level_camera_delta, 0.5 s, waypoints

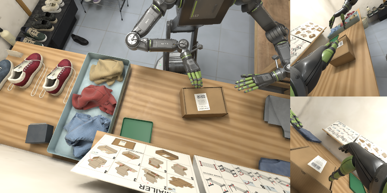R 285 876 414, 20 74 -64, 21 -67 -71, 96, tips 15 -12 123, 21 105 125, 4 106 125, -13 107 122, -28 104 102. L 605 925 409, -31 95 -7, 93 32 19, 28, tips 55 -104 74, 27 -143 97, 4 -150 106, -18 -145 97, -40 -123 85. Base. Camera 1078, -1 94 34, 100 1 0

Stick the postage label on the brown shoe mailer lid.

done
